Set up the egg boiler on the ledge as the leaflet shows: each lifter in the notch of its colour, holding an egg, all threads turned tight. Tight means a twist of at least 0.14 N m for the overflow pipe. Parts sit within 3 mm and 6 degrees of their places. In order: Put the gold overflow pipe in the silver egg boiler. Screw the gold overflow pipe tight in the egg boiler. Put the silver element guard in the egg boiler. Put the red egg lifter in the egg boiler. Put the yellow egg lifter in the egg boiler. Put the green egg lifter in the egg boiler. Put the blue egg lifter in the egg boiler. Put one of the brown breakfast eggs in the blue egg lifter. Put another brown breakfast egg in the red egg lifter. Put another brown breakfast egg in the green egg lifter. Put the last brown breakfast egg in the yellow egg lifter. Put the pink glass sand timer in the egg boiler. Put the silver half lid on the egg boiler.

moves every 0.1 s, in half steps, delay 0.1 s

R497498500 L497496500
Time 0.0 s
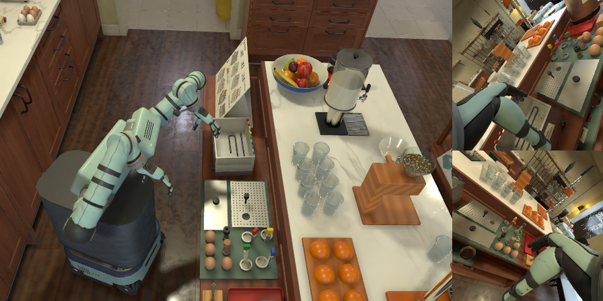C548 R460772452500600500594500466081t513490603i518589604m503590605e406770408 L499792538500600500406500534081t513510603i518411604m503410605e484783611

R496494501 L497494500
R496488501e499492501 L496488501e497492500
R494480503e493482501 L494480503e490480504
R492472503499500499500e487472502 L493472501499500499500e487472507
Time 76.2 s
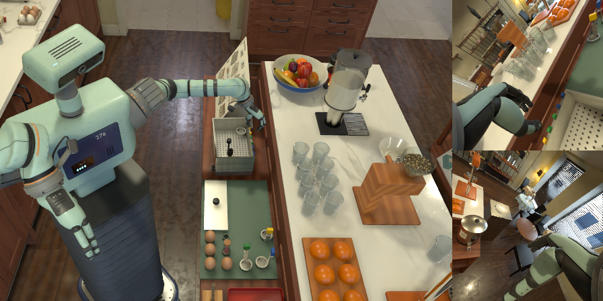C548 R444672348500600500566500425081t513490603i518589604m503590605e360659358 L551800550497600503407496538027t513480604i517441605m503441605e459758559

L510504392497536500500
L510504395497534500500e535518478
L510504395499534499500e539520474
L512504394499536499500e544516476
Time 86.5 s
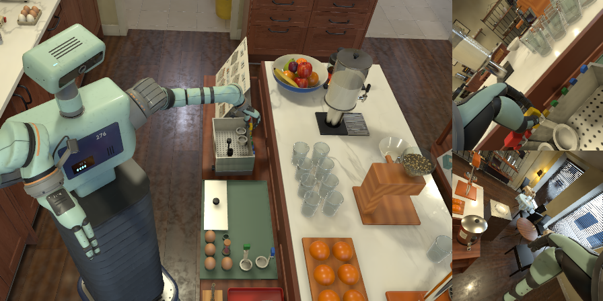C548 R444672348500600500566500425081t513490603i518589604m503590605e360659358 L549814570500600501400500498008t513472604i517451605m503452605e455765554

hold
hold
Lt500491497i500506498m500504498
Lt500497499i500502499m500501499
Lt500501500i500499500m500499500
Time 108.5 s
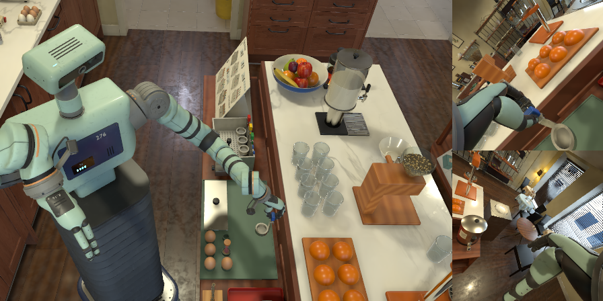C548 R444672347500600500566500425081t513490603i518589604m503590605e360659358 L561800449500600499400500497008t513470604i518449605m503449605e500772512

L487478605e474486586
L485478603503498500500e471480587
L485478603
L487480605501498501500
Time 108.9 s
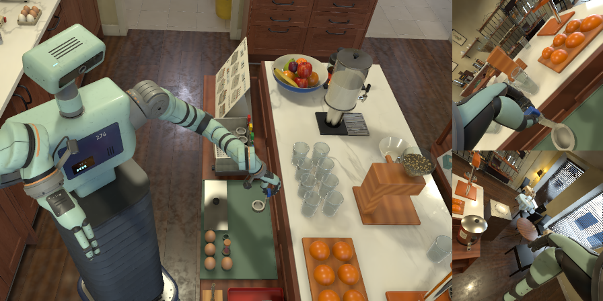C548 R444672347500600500566500425081t513490603i518589604m503590605e360659358 L558795472500600500400500496008t513470604i518449605m503449605e494768532

L485480606
L484478605500498500500
L485478603
L485478603501498501500
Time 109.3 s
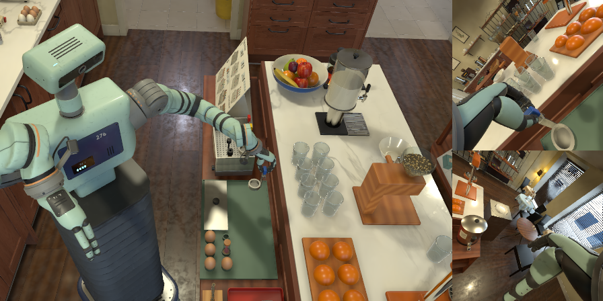C548 R444672347500600500566500425081t513490603i518589604m503590605e360659358 L556791495500600499400500495008t513470604i518449605m503449605e483761549

L485478603503496500500
L487478602
L485478601
L485478601
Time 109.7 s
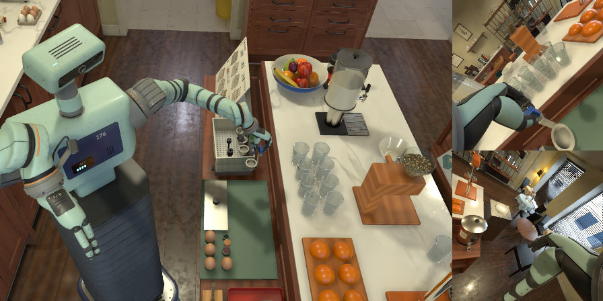C548 R444672348500600500566500425081t513490603i518589604m503590605e360659358 L553788516500600500400500493008t513470604i517449605m503449605e473755558

L485482601500498500500
L487494596
L489524574
L493552547
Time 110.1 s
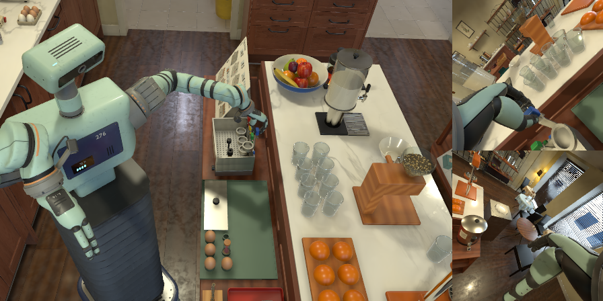C548 R443672348500600500566500425081t513490603i518589604m503590605e360659358 L550788539500600499400500493008t513470604i517449605m503449605e459750564

L497568523
L497572506
L499562499
L499544496
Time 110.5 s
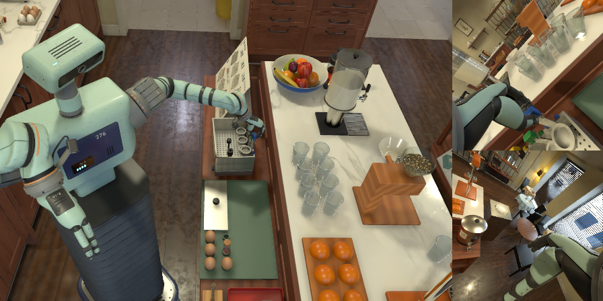C548 R444672348500600500566500425081t513490603i518589604m503590605e360659358 L550803542500600500400500493008t513470604i517449605m503449605e456757560

L497522497
hold
L499496499500498500500
hold
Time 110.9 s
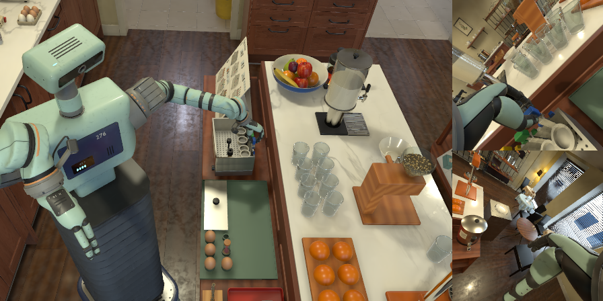C548 R444672348500600500566500425081t513490603i518589604m503590605e360659358 L550807542500600500400500492008t513470604i517449605m503449605e456759559

hold
hold
hold
L503508500500502500500
L506520500500504500500
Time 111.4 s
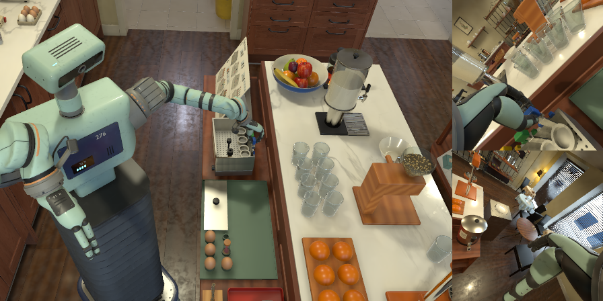C548 R444672348500600500566500425081t513490603i518589604m503590605e360659358 L550807542500600500400500492008t513470604i517449605m503449605e456759559

L503522500
L499518499
L499516499
L499514499
